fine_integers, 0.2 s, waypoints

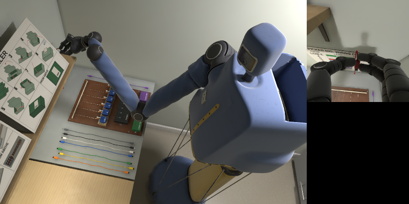R 930 -455 448, 81 -12 -58, -11 -99 5, 5, tips 0 -16 158, 15 8 160, -15 13 160. Base. Camera 493 590 1557, -9 -55 -83, -99 -2 12
92957,-45511,44783,27022,-1079,13965,454,0,-1629,15821,1517,809,16004,-1517,1341,15962,0,0,0

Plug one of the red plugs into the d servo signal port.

92958,-45501,44787,27022,-1080,13965,0,0,-1153,15570,1517,415,15790,-1517,947,15793,9,0,0
